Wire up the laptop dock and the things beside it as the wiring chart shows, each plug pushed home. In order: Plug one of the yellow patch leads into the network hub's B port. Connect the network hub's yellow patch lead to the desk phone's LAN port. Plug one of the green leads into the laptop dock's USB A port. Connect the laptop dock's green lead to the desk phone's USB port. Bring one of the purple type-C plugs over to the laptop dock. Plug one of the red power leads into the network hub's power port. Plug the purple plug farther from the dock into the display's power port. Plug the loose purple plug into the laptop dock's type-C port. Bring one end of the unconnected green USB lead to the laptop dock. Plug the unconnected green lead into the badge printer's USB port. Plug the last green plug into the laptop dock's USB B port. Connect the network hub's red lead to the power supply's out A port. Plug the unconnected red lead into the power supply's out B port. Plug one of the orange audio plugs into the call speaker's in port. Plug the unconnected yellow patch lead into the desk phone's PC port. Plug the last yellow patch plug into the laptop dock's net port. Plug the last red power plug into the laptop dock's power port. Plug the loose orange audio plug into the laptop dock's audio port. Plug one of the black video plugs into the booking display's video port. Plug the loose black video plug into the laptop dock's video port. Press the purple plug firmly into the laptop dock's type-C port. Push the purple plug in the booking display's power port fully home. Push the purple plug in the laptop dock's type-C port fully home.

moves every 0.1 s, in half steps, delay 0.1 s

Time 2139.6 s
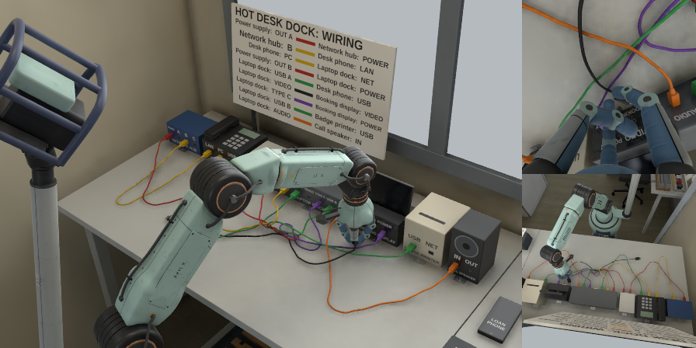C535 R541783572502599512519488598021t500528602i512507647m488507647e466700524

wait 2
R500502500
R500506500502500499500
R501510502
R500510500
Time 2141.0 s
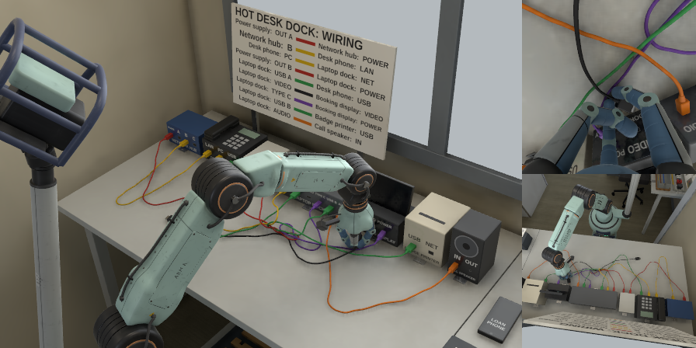C535 R541788572502599512519488597021t500528602i512507647m488507647e467701524

R500508500
R500500500i500501500
hold
Rm500499500
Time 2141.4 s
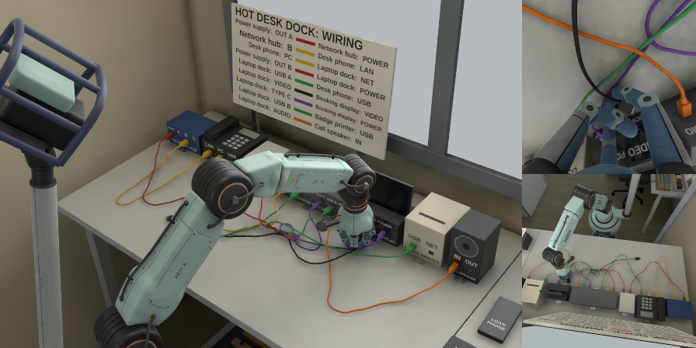C535 R541789572502599512519487597021t500528602i512507646m488507647e467701524

hold
hold
hold
hold
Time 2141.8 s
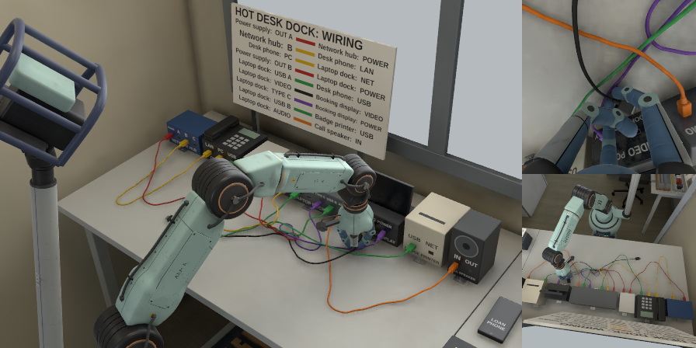C535 R541789572502599512519488597021t500528602i512507646m488507647e467701524

R500498500m499500500
Rm499501500
R500498500m500501500
hold
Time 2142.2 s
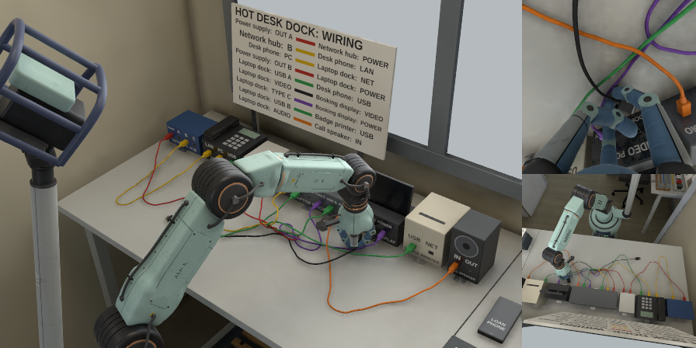C535 R541789572502599512519488597021t500528602i512507646m488507647e467701524

hold
hold
Rm500499500
Ri494496499m505497500
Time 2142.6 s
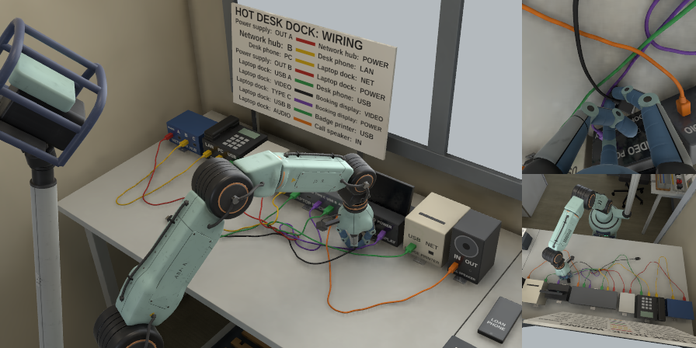C535 R541789572502599512519488597021t500528602i512507646m488507647e467701524

hold
hold
hold
hold
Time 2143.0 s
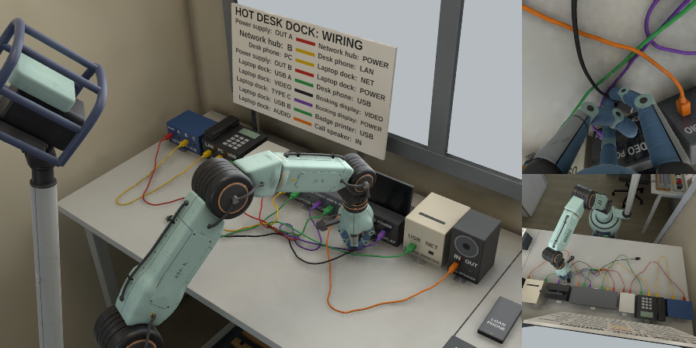C535 R541789572502599512519488597016t500528602i508504647m491505647e467701524

Ri497499499
hold
hold
hold
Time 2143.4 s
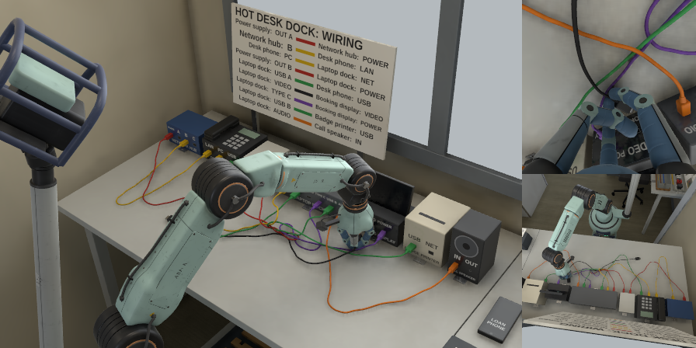C535 R541789572502599512519488597016t500528602i508504647m491505647e467701524

hold
R498500501500508500500
R495500503500516500500
R494500506500520500500
R492500507500522500500
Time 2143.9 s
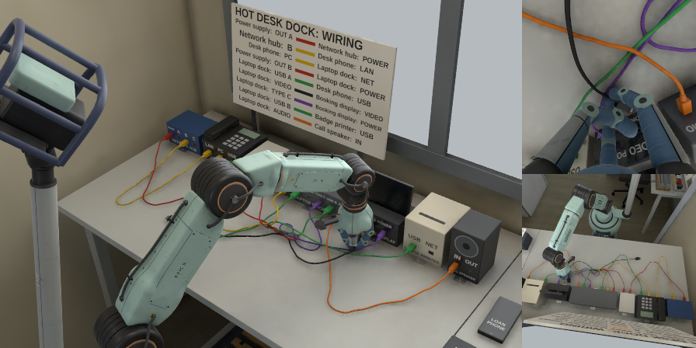C535 R540789572503599512525488596016t500528602i508504647m491505647e466701524

R491498508500526500500
R491498508500528500500m503499499
R491500508500530500500
R491500508500530500500
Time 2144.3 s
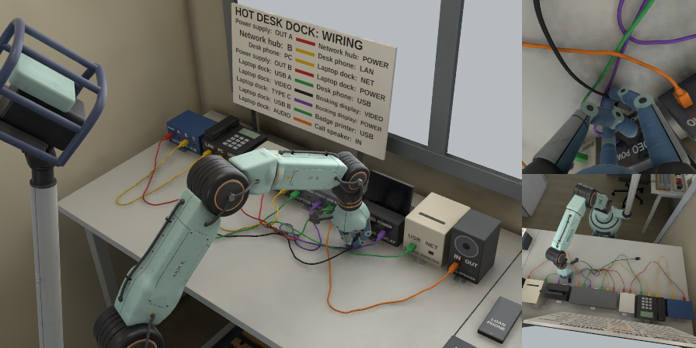C535 R539788574505599511542488590015t500528602i508504647m491504647e464700525

R491500508500530500500m502500499
R491500508500530500500
R491500508500530500500
R491500508500528500500
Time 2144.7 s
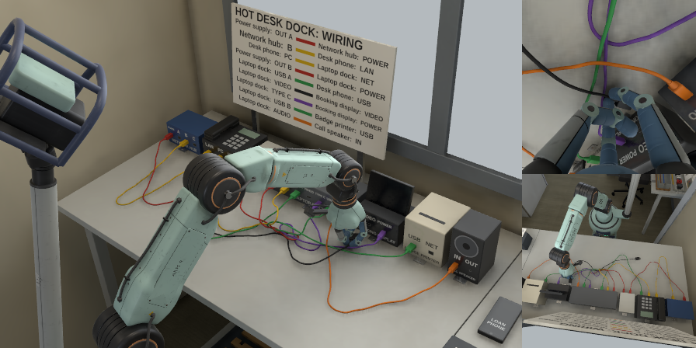C535 R537789575508599510562488577015t500528602i508504647m491504647e462699525

R491500508500526500500
R492498507500524500500
R494498506500522500500
R495500503500518500500
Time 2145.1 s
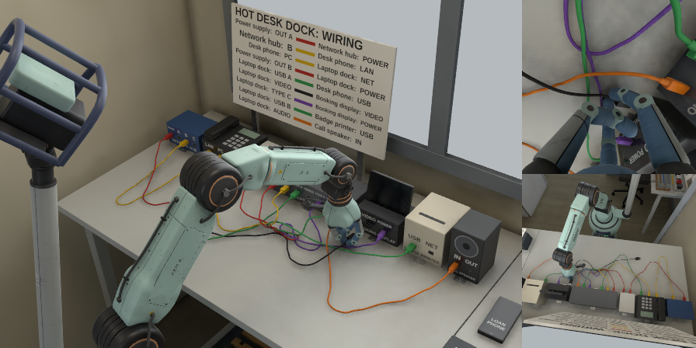C535 R535788577509599508577488563015t500528602i508504647m491504647e461698526

hold
R498500501500502500500
hold
hold
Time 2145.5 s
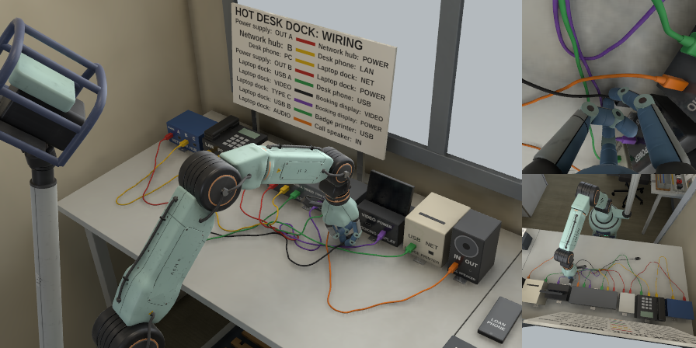C535 R534788577510599507582488557015t500528602i508504647m491504647e460698526

Ri510507500m491506500
Ri512508500m490507499
hold
Rm495503500
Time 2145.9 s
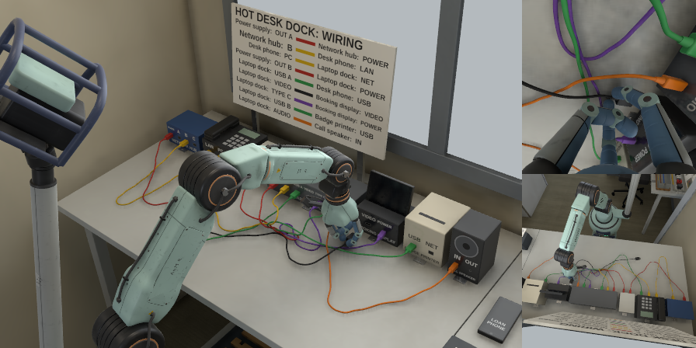C535 R534788577510599507581488557025t500528602i514508646m485508647e460698526

Ri502501500
hold
hold
hold
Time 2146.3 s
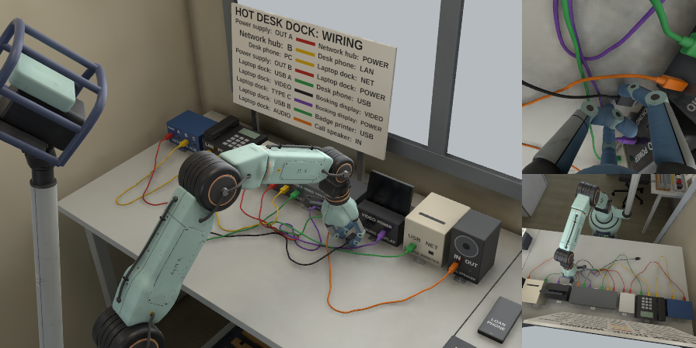C535 R534788577510599507581488557033t500528602i520511647m481511647e460698526

hold
R500488500
R503478501
R514478508
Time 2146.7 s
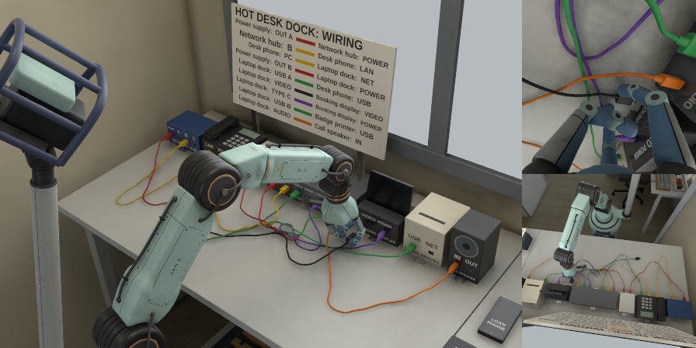C535 R534787577510599507581488557033t500528602i520511647m481511647e460697526

R523484516
R526490517
R521492513
R513496506
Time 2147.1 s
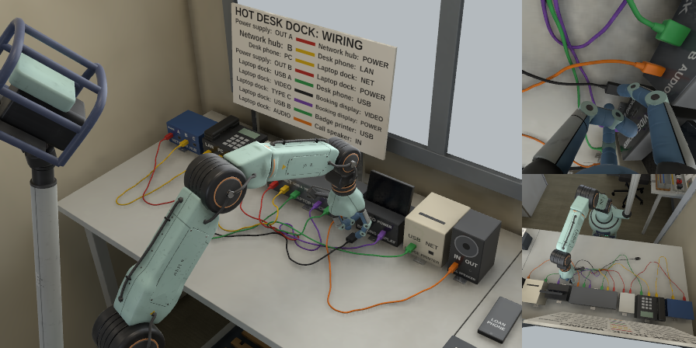C535 R539783580510599507581488557033t500528602i520511647m481511647e463700528

R504498502
hold
hold
hold
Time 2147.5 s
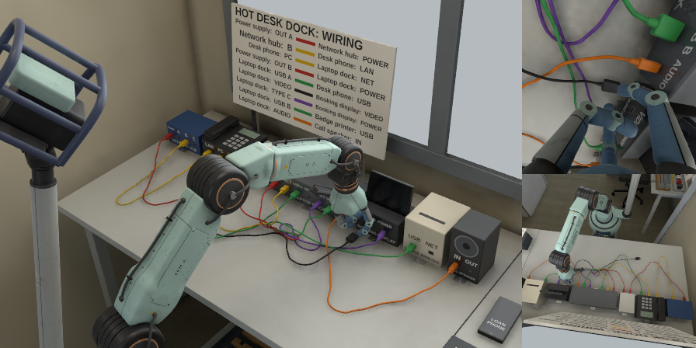C535 R540783581510599507581488557033t500528602i520511647m481511647e464702528

R495504496500490500500
R491508492500480500500
R487508489500478500500
R487508489500478500500
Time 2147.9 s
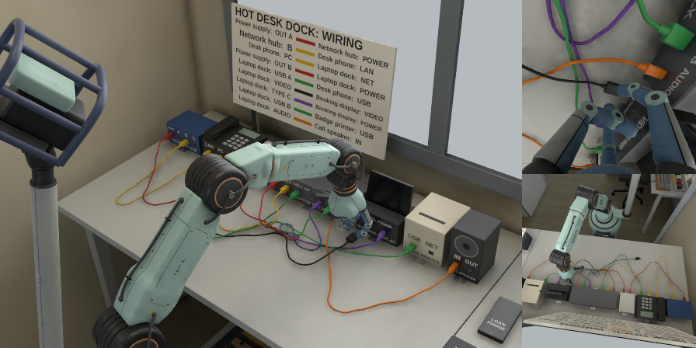C535 R538784580509599508576488564033t500528602i520511647m481511647e463701528

R488508488500478500500
R488510488501480502500
R492506493501488502500
R497502499500496500500
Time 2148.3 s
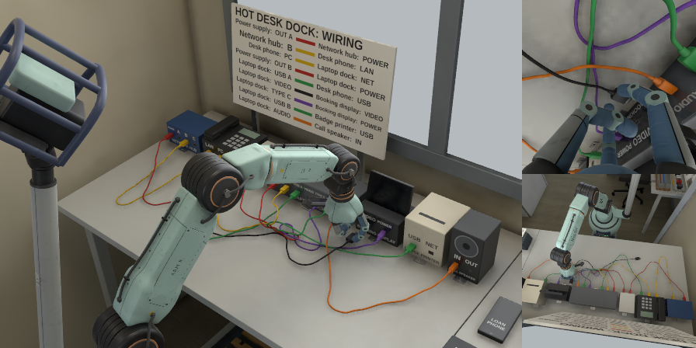C535 R536786577508599510565488575033t500528602i520511647m481511647e462698526

hold
hold
hold
R500502500
R499506498498500501500
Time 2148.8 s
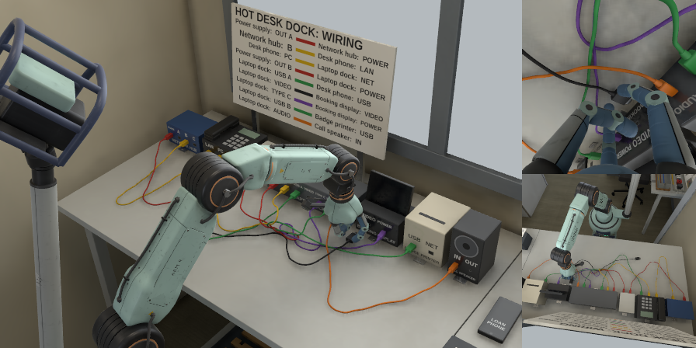C535 R535786578508599510564488575033t500528602i520511647m481511647e462698526

R499510498
R500510500
R500510500
R500510500
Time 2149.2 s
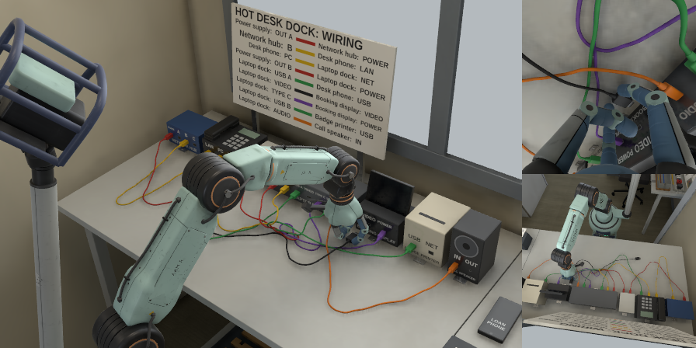C535 R535788577507599509564488576033t500528602i520511647m481511647e462699526

R500510500
R500510500
R500500500
Rm499501501
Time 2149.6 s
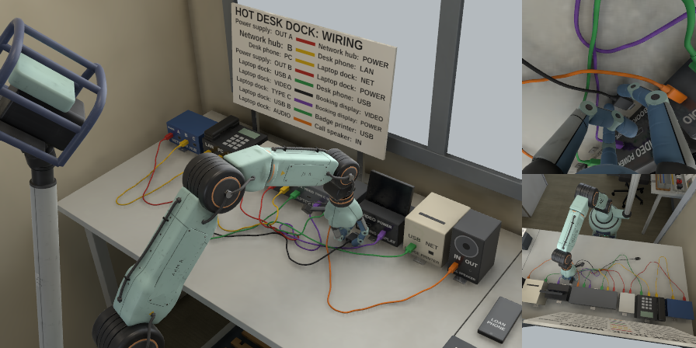C535 R535789577508599509564488576033t500528602i519511646m481511646e462699526

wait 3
Rm500500499
hold
R500500500
R500498500
hold
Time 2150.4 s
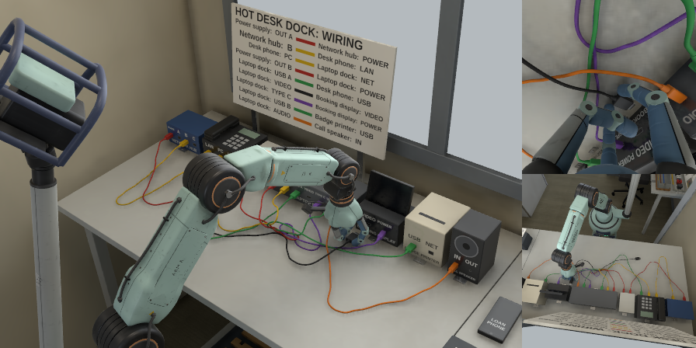C535 R535789577507599509564488576033t500528602i520511646m480511646e462699526

hold
hold
R499496503500510500500m500500501
R499494505500518500500
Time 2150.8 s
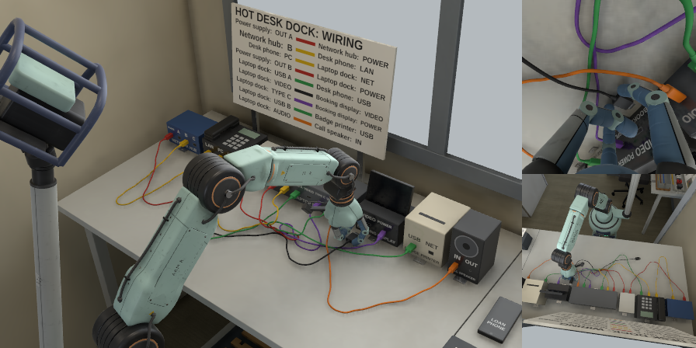C535 R535789577507599509565488575033t500528602i520511646m480511646e462699526

R499500503500512500500
R500504500
hold
hold
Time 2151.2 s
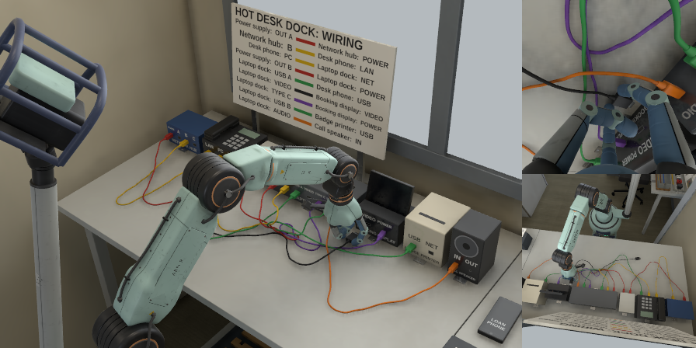C535 R535789578508599508571489570033t500528602i520511646m480512647e462699527

hold
hold
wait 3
R500498500
R499496498
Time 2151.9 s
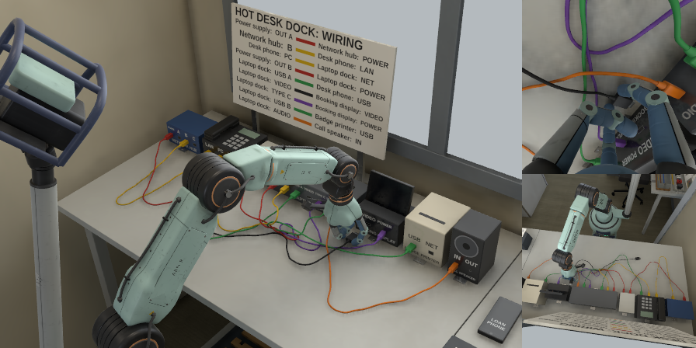C535 R535789578508599508571488570033t500528602i520511646m480512647e462699527

R499498498
R500504500
hold
hold
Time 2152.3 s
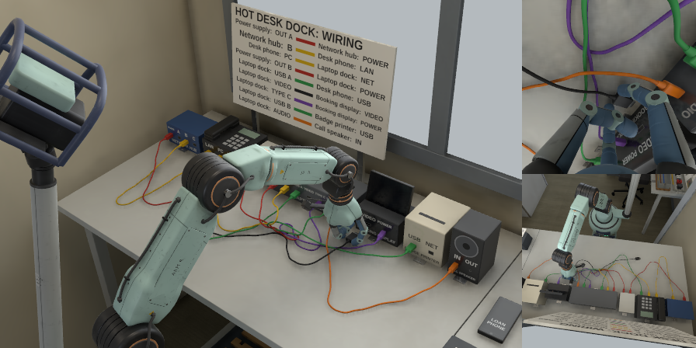C535 R535789578508599508571488570033t500528602i520511646m480512647e462699526

hold
hold
hold
R499498498
R499496498
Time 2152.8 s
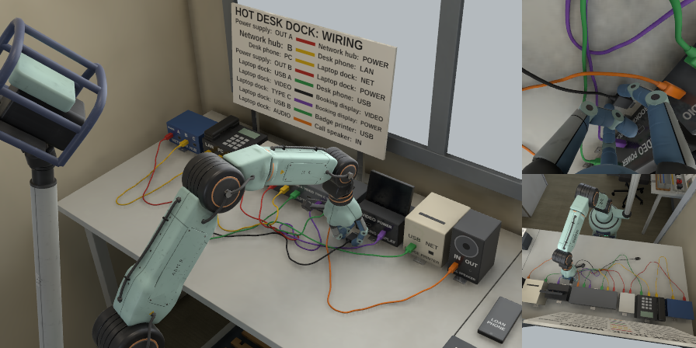C535 R535789578508599508571489570033t500528602i520511646m480512647e462699527

hold
R500502500
hold
R500502500
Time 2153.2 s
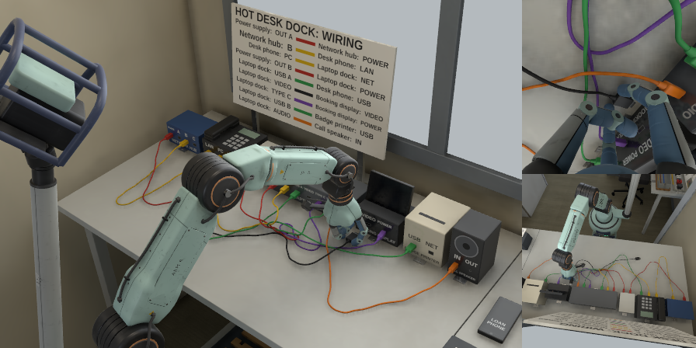C535 R535789578508599508571489570033t500528602i520511646m480512647e462699526

hold
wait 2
Ri492495500m508495500
hold
hold
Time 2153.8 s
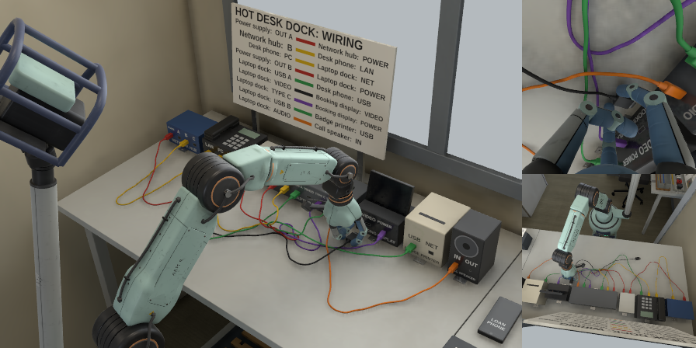C535 R535789578508599508571489570028t500528602i517509647m483509647e462699526

Rm504498499
hold
hold
Rm500501500
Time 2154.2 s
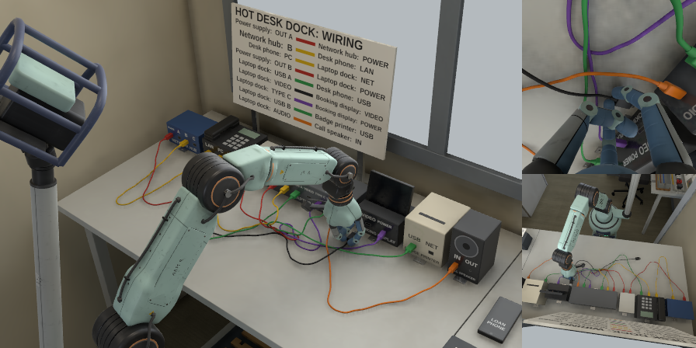C535 R535789578508599508571488570021t500528602i512507646m488507647e462699526

Rm499500500
hold
hold
hold
Ri513508500m487508500
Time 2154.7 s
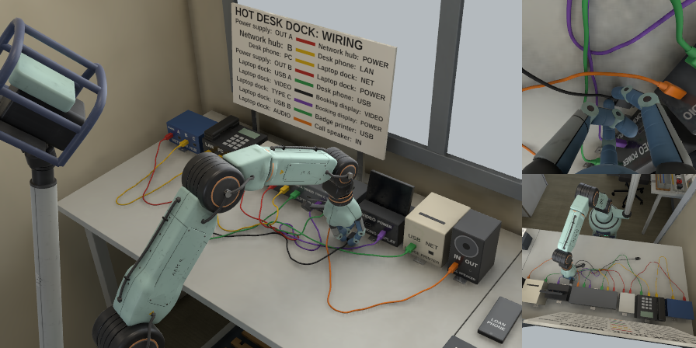C535 R535789578508599508571488570021t500528602i512507646m488507647e462699526

hold
Ri514508500m487508500
hold
hold
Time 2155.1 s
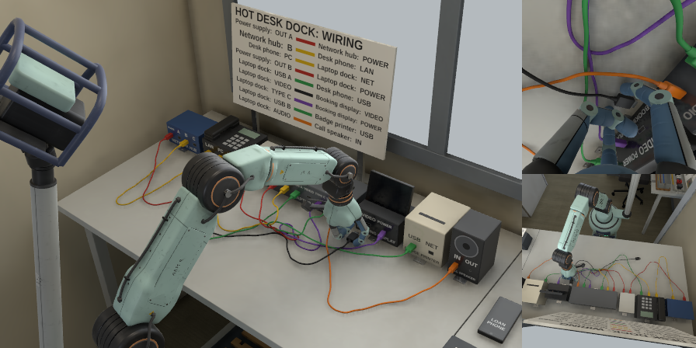C535 R535789578508599508571488570041t500528602i525514646m475515647e462699526

hold
hold
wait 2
Ri492495500m508496500
hold
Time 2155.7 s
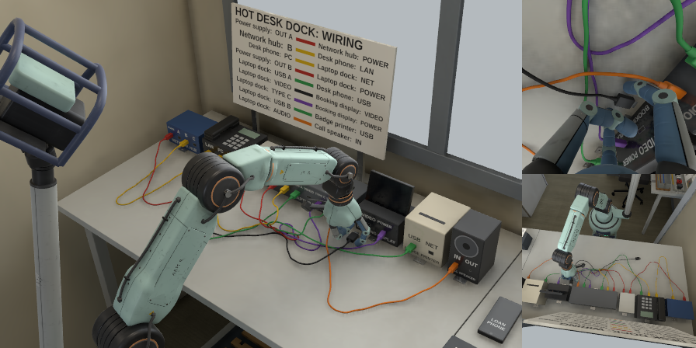C535 R535789578508599508571488570045t500528602i528516647m472516647e462699526

hold
Rm503498500
Ri499500500
hold
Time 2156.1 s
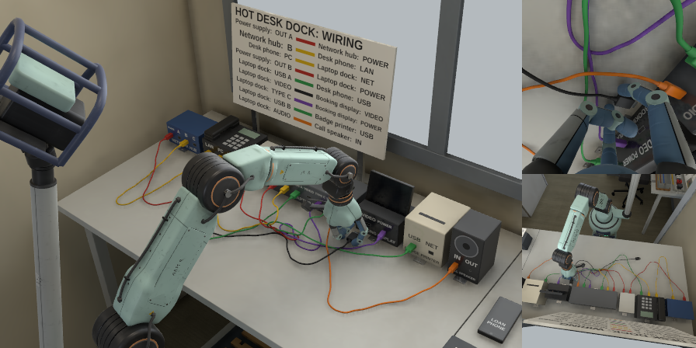C535 R535789578508599508571488570033t500528602i520511647m480512647e462699526

hold
hold
hold
R500486500
R501472502
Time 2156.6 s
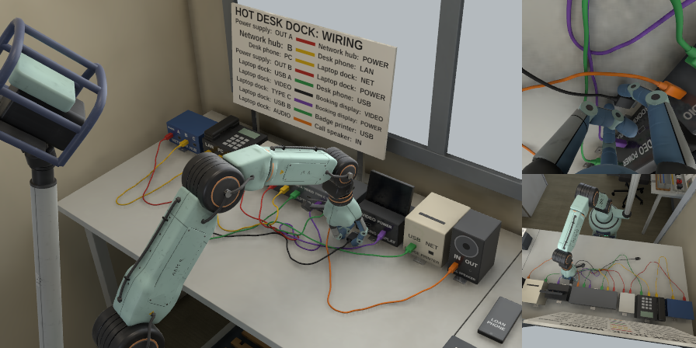C535 R535789578508599508571489570033t500528602i520512647m480512647e462699526

R508470509501500497500
R515478514
R511490510
hold
